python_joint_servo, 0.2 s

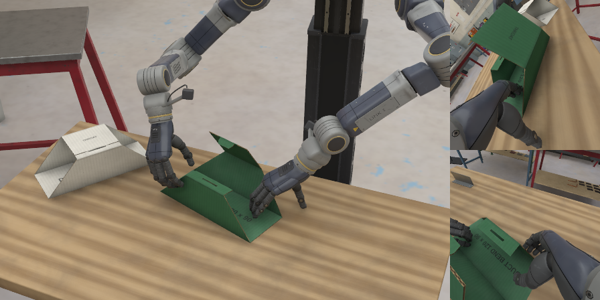R joints 80 44 -76 95 58 -76 24, 462 -298 74, -16 46 -88, 95 -16 -26, 55, tips 15 12 125, 21 82 125, 4 82 125, -13 82 122, -28 85 109. L joints 11 85 -125 78 100 -18 -10, 468 -59 16, 0 1 -100, -32 95 1, 96, tips 15 12 123, 22 -106 124, 4 -106 125, -13 -107 122, -28 -104 102. Torso joints 593. Base. Camera 1753 166 1071, -80 -22 -56, -25 97 -2
right.servo_j([1.400, 0.765, -1.318, 1.661, 1.014, -1.327, 0.417])
right.gripper.move(0.055)
right.move_thumb(0.015, 0.012, 0.125)
right.move_index(0.021, 0.082, 0.125)
right.move_middle(0.004, 0.082, 0.125)
right.move_ring(-0.013, 0.082, 0.122)
right.move_little(-0.028, 0.085, 0.109)
left.servo_j([0.199, 1.484, -2.188, 1.361, 1.747, -0.313, -0.183])
left.gripper.move(0.096)
left.move_thumb(0.015, 0.012, 0.123)
left.move_index(0.022, -0.106, 0.124)
left.move_middle(0.004, -0.106, 0.125)
left.move_ring(-0.013, -0.107, 0.122)
left.move_little(-0.028, -0.104, 0.102)
torso.move(0.593)
base.move(0.000, 0.000, 0.000)

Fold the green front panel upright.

right.servo_j([1.523, 0.676, -1.391, 1.761, 0.945, -1.303, 0.375])
right.gripper.move(0.052)
right.move_index(0.021, 0.077, 0.125)
right.move_middle(0.004, 0.081, 0.125)
right.move_little(-0.027, 0.084, 0.109)
left.servo_j([0.171, 1.473, -2.193, 1.323, 1.764, -0.364, -0.188])
left.move_thumb(0.015, 0.013, 0.123)
left.move_index(0.021, -0.106, 0.124)
left.move_middle(0.002, -0.105, 0.127)
left.move_ring(-0.012, -0.107, 0.122)
left.move_little(-0.028, -0.105, 0.102)
